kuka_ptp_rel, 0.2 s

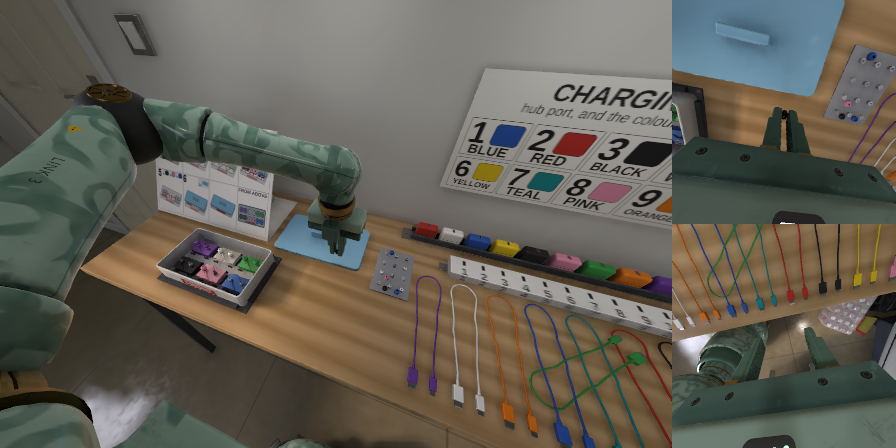R joints 121 108 -94 135 140 -128 74, 305 -439 931, 1 0 -100, 0 -100 0, 56. L joints 115 32 -112 104 120 -85 93, 509 137 847, 1 -1 -100, -1 -100 1, 8. Torso joints 219. Base. Camera 197 28 1255, 67 24 -70, 34 -94 0

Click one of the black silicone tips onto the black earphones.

R: PTP_REL {A1 -0.01, A2 -0.12, A3 -0.07, A4 -0.06, A5 -0.07, A6 0.06, A7 0.02}
L: PTP_REL {A1 0.92, A2 8.85, A3 -1.19, A4 5.88, A5 -1.80, A6 -0.57, A7 -2.44}
L: GRIP(6.2)
